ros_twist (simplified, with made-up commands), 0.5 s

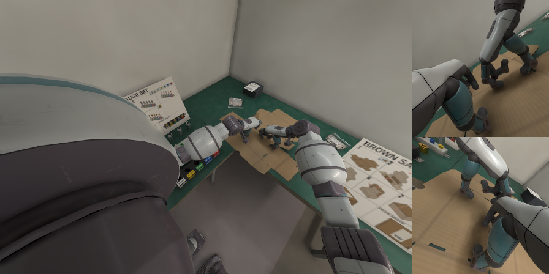R 726 179 806, 0 1 -100, 16 99 1, 32, tips 24 22 136, 24 95 138, 8 54 93. L 701 283 832, 37 -3 -93, -93 8 -37, 32, tips 24 -22 137, 24 -95 139, 8 -55 93. Base. Camera 108 55 1514, 40 46 -80, 75 -66 0

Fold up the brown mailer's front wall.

right_twist: {linear: {x: 0.000, y: 0.000, z: 0.000}, angular: {x: 0.00, y: 0.00, z: 0.00}}
right_gripper: {position: 0.038}
right_thumb: {thumb_x: 0.000, thumb_y: 0.000, thumb_z: 0.000}
right_index: {index_x: 0.000, index_y: 0.000, index_z: 0.000}
right_middle: {middle_x: 0.000, middle_y: 0.000, middle_z: 0.000}
left_twist: {linear: {x: -0.213, y: 0.019, z: 0.012}, angular: {x: 0.01, y: 0.32, z: 0.00}}
left_gripper: {position: 0.032}
left_thumb: {thumb_x: 0.000, thumb_y: 0.000, thumb_z: 0.000}
left_index: {index_x: 0.000, index_y: 0.000, index_z: 0.000}
left_middle: {middle_x: 0.000, middle_y: 0.000, middle_z: 0.000}
cmd_vel: {linear: {x: 0.000, y: 0.000}, angular: {z: 0.000}}
